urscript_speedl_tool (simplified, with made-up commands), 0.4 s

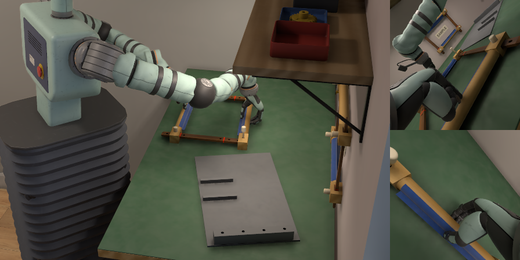R 176 1064 1786, -43 90 10, 89 44 -15, 22, tips 12 23 104, 20 58 105, 6 58 105. L -48 1045 1842, 22 97 -14, -82 26 51, 0, tips 18 -37 68, 14 -41 105, 5 -37 63. Base. Camera 1084, 0 53 85, 100 1 0

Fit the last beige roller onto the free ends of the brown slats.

right: speedl(in_tool([-0.001, -0.010, 0.005, 0.00, 0.00, 0.00]), a=5)
right: rq_move(231)
right: set_thumb([0.000, 0.000, 0.000])
right: set_index([0.000, 0.000, 0.000])
right: set_middle([0.000, 0.000, 0.000])
left: speedl(in_tool([0.000, 0.000, 0.000, 0.00, 0.00, 0.00]), a=5)
left: rq_move(255)
left: set_thumb([0.000, 0.000, 0.000])
left: set_index([0.002, 0.005, -0.001])
left: set_middle([0.000, 0.000, 0.000])
set_base([0.000, 0.000, 0.000])
